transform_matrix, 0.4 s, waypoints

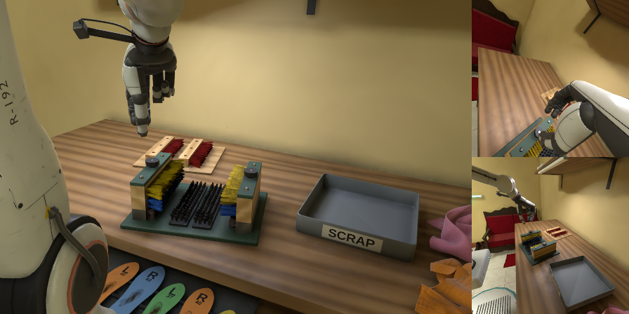R 502 191 216, 3 3 -100, 78 63 4, 44, tips 21 34 177, 33 99 178, 9 99 178, -14 57 94, -31 56 85. Base. Camera -147 -295 461, 86 35 -38, 39 -92 4
matrix: -0.631 0.775 0.034 0.502 0.776 0.630 0.025 0.191 -0.002 0.042 -0.999 0.216; gripper: 0.044; thumb: 0.021 0.034 0.177; index: 0.033 0.099 0.178; middle: 0.009 0.099 0.178; ring: -0.014 0.057 0.094; little: -0.031 0.056 0.085
base: 0.000 0.000 0.000

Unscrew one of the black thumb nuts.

matrix: -0.624 0.781 0.034 0.520 0.782 0.623 0.024 0.180 -0.002 0.041 -0.999 0.135; ring: -0.014 0.057 0.093; little: -0.030 0.055 0.084
